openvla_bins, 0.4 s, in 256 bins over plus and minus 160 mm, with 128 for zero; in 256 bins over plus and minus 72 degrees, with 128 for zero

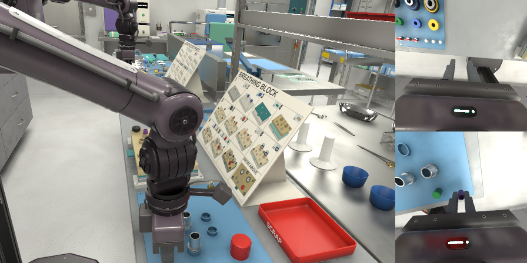R -53 226 509, -5 92 40, 12 40 -91, 14. L -287 -222 1208, -5 91 40, 28 40 -87, 27. Base. Camera 1321, 6 -91 -40

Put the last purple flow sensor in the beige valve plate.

112 81 180 129 115 122 1 128 128 128 128 128 128 62 128 128 128
